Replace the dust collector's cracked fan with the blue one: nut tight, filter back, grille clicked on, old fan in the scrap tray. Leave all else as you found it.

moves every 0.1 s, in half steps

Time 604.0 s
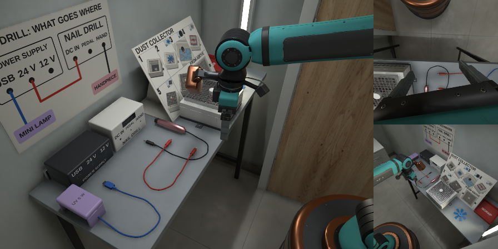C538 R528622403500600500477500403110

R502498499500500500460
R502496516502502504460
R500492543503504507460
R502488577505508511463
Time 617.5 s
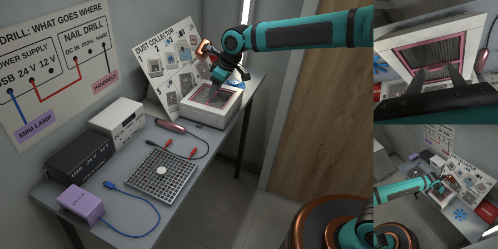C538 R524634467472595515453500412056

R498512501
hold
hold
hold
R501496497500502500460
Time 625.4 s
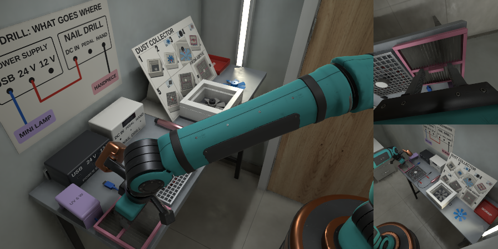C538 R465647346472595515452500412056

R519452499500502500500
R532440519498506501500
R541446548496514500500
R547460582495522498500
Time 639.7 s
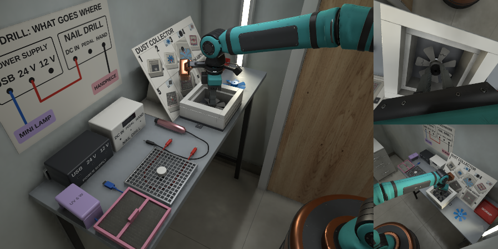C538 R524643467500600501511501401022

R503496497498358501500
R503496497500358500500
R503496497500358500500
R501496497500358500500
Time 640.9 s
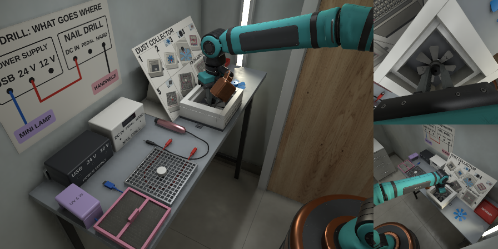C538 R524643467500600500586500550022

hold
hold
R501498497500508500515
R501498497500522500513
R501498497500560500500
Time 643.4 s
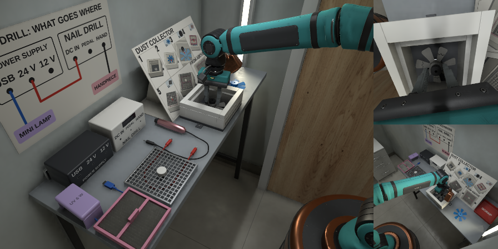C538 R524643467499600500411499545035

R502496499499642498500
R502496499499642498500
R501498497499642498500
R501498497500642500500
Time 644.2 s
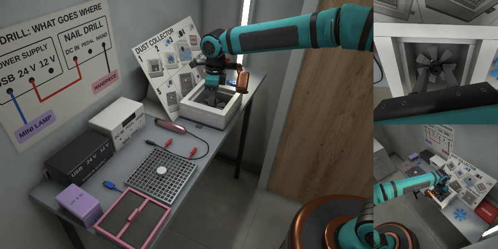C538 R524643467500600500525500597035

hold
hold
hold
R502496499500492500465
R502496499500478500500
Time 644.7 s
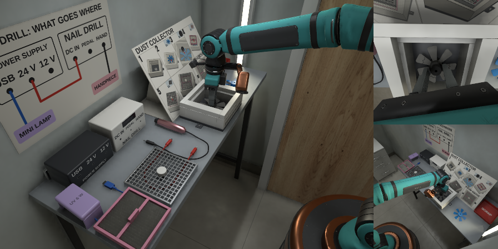C538 R524643467500600500525500597024

R501496497500440500500
R501496497500400500500
R501496497500372500500
R501496497500362500500
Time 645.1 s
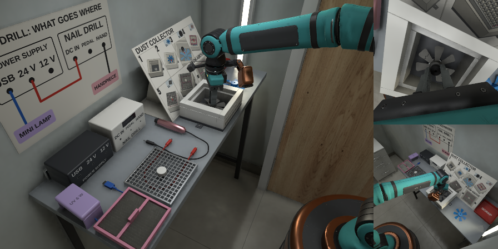C538 R524643467500600500477500597023

R501496497500360500500
R501496497500358500500
R501496497500358500500
R501496497500358500500
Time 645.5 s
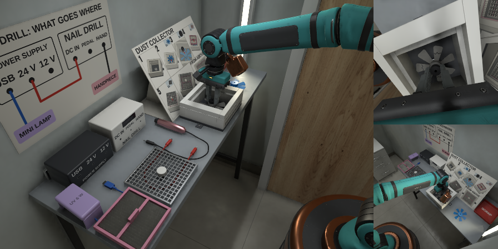C538 R524643467500600500413500549023

R501496497500358500500
R501496497500358500500
R501496497500358500500
R501496497500358500500
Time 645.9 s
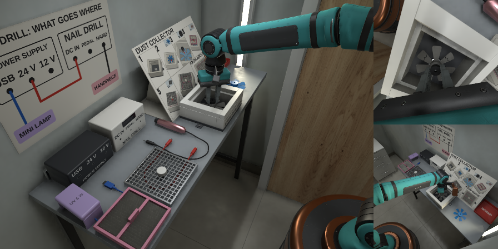C538 R524643467500600500405500468023

R503496497500358500500
R503496497500358500500
R503496497500358500500
R503496497500358500500
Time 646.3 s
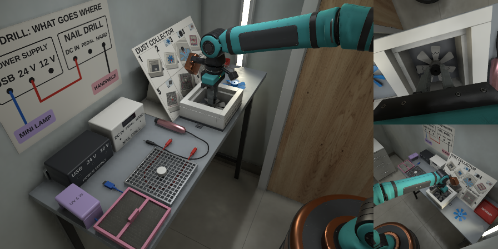C538 R524643467500600500460500408023

R503496497500358500500
R503496497500358500500
R503496497500358500500
R501496497500358500500
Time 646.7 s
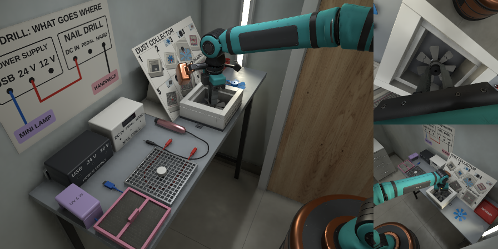C538 R524643467500600500541500409023

R501496497500358500500
R501496497500358500500
R501496497500358500500
R501496497500360500500
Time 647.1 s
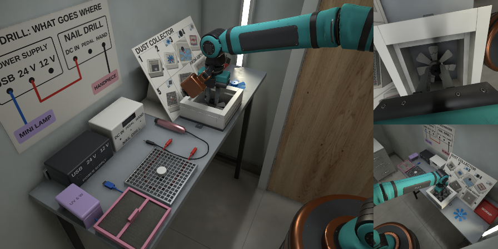C538 R524643467500600500595500469023

R501496497500360500500
R501496497500366500500
R501496497500404500500
R501496497500448500500
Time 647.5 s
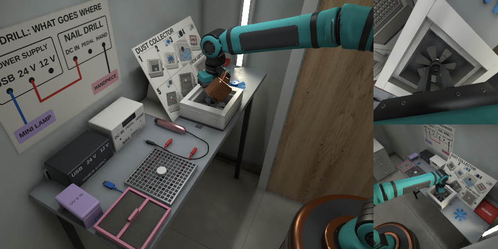C538 R524643467500600500590500544023

hold
hold
hold
hold
R501496497500508500515
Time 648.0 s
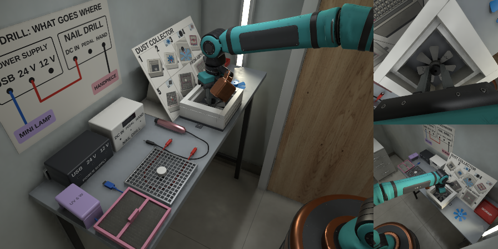C538 R524643467500600500586500550023

R501496497500522500512
R501496497500560500500
R502498499500600500500
R502498499500628500500
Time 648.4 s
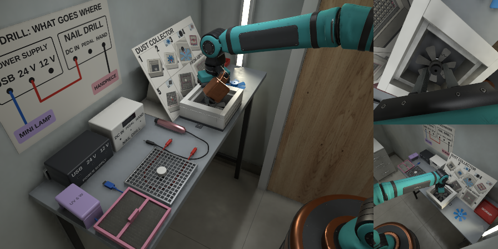C538 R524642467500600500597500524035

R502498499500638500500
R501496497501642502500
R501496497501642502500
R501496497501642502500
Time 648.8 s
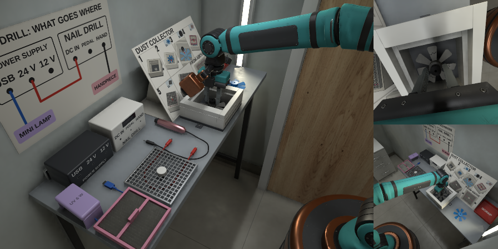C538 R524642467500600500584500445035

R501498497500642500500
R502498499500642500500
R502498499500642500500
R501496497502642499500
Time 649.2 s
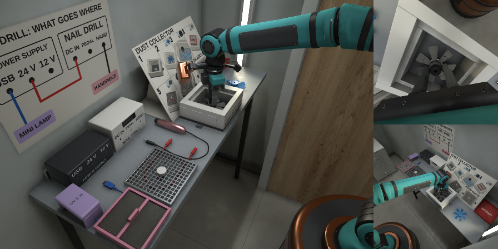C538 R524643467500600499515499401035

R501496497502642499500
R501496497502642499500
R501498497503642501500
R501498497502642499500
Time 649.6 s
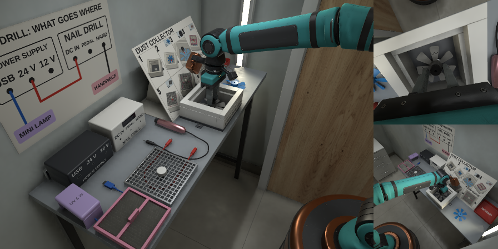C538 R524642467500600500437500423035

R501498497502640499500
R501498497500640500500
R502498499500642500500
R502496499500642500500
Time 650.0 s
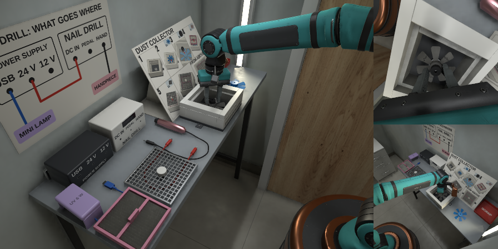C538 R524643467500600500400499494035

R502496499500642500500
R501496497499642498500
R501498497499642498500
R501498497499642498500
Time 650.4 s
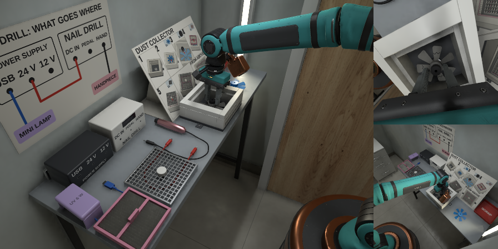C538 R524642467500600500429500570035

R501498497500642500500
R501496497500642500500
R501496497500634500500
R502498499500594500500
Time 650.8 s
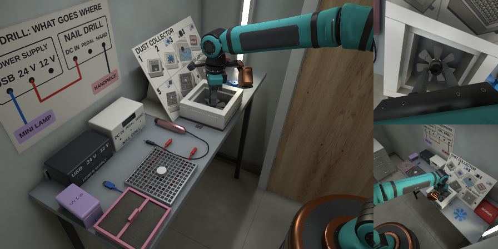C538 R524642467500600500504500600035

R502498499500550500500
hold
hold
hold
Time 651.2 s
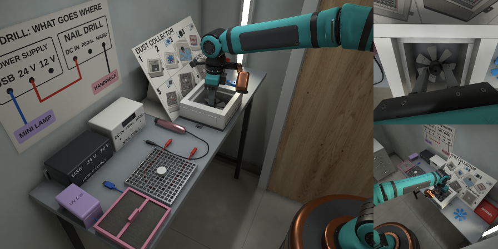C538 R524642467500600500526500597035

hold
R501498497500492500465
R501498497500478500500
R501498497500440500500
R501496497500400500500
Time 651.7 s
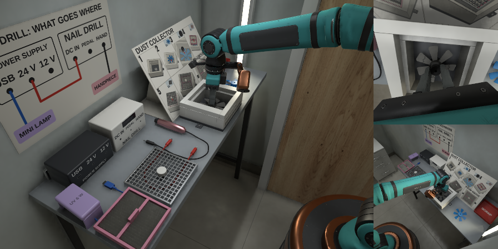C538 R524642467500600500513500599023

R501496497500372500500
R501498497500362500500
R501498497500358500500
R501496497500358500500
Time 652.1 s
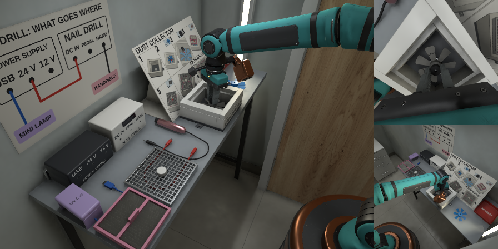C538 R524642467500600500440500580023

R501496497500358500500
R501496497500358500500
R501496497500358500500
R501498497500358500500
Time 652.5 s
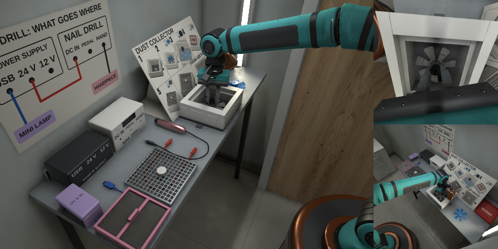C538 R524642467500600500400500509023

R501498497500358500500
R501496497500358500500
R501496497500358500500
R503496497500358500500
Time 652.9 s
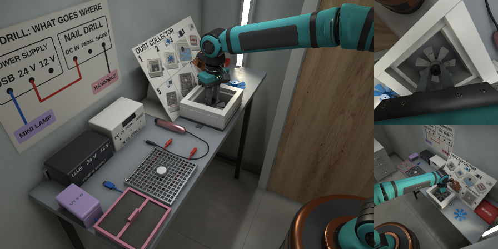C538 R524642467500600500426500432023

R503496497500358500500
R503498497500358500500
R503498497500358500500
R503496497500358500500
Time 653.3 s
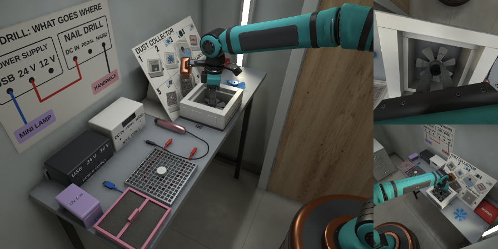C538 R524642467500600500501500400023

R503496497500360500500
R501496497500360500500
R501496497500358500500
R501496497500358500500
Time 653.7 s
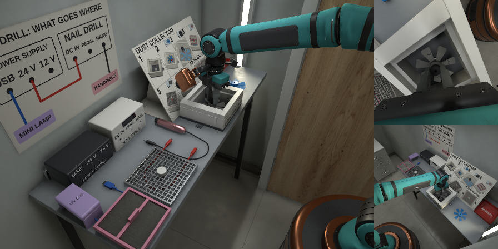C538 R524642467500600501574500433023

R501496497500358500500
R501496497500358500500
R501496497500358500500
R501496497499366498500
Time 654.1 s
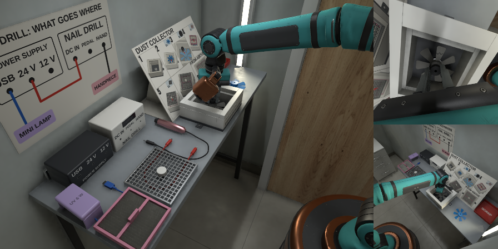C538 R524642467500600501599500510023

R501496497499404498500
hold
hold
R501498497500496500500
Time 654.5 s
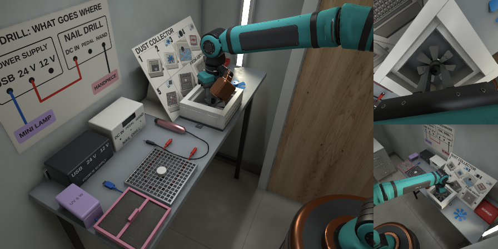C538 R524642467500600500587500550023

hold
hold
hold
R501498497500508500514
R501498497500522500512
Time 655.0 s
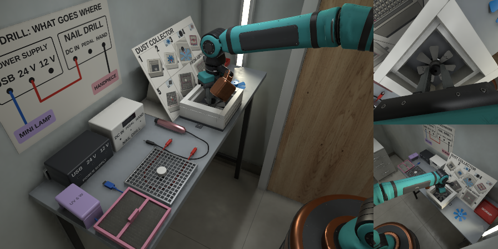C538 R524642467500600500587500550025

R501498497500560500500
R502496499500600500500
R502496499500628500500
R502496499500638500500
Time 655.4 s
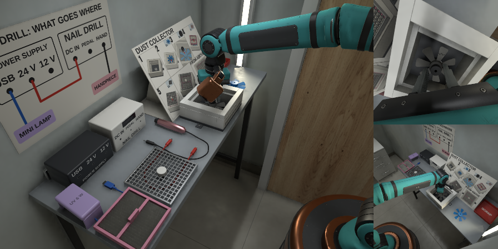C538 R524642467500600500600500504035

R501496497501642502500
R501496497501642502500
R501496497501642502500
R501498497500642500500
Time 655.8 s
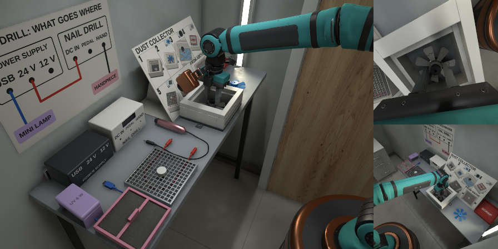C538 R524642467500600500570500429035

R502498499500642500500
R501498497502642499500
R501496497502642499500
R501496497502642499500
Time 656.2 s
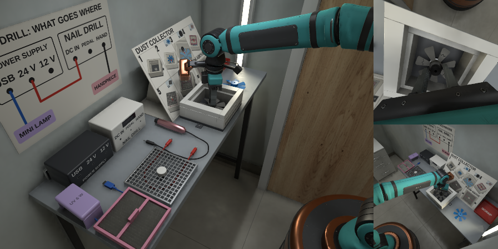C538 R524642467500600500494500400035

R501498497502642499500
R502498499502642499500
R501498497502640499500
R501496497500640500500
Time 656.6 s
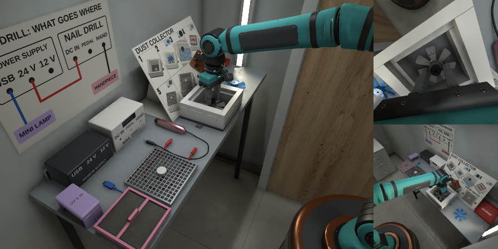C538 R524642467500600500422500437035

R501496497500642500500
R502496499502642499500
R502498499502642499500
R501498497502642499500
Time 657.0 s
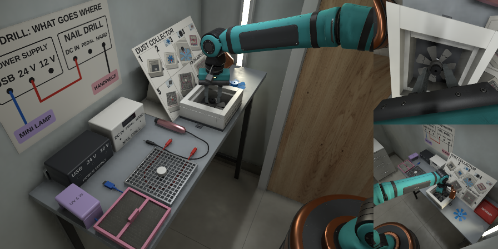C538 R524642467500600500401500515035

R501498497500642500500
R501498497500642500500
R501498497500642500500
R501498497500642500500
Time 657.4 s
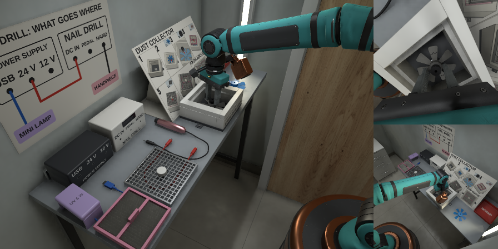C538 R524642467500600500445499584035

R501496497500642500500
R502496499500634500500
R502496499498594501500
R502498499498550501500
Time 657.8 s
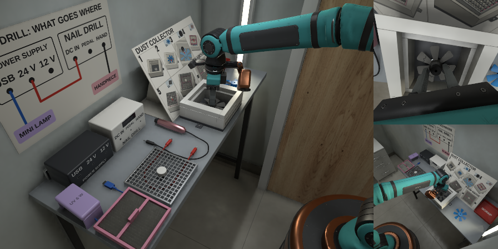C538 R524642467500600501519499598035

hold
R501498497
hold
hold
R501496497500492500465
